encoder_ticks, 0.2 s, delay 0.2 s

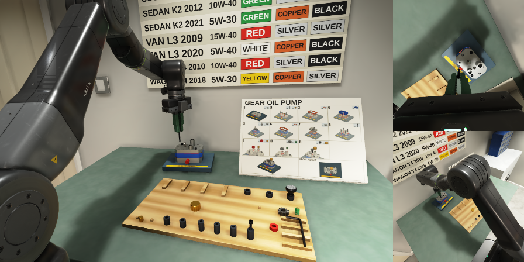R joints -4 55 49 0 76 -53, 724 -20 170, -1 0 -100, 84 -54 -1, 9. Torso joints 529. Base. Camera -94 -308 410, 93 25 -28, 24 -97 -5
2005,2678,2608,2051,2911,1441,9,529,0,0,2048

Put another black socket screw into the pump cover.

1998,2711,2602,2050,2881,1419,0,529,0,0,2048
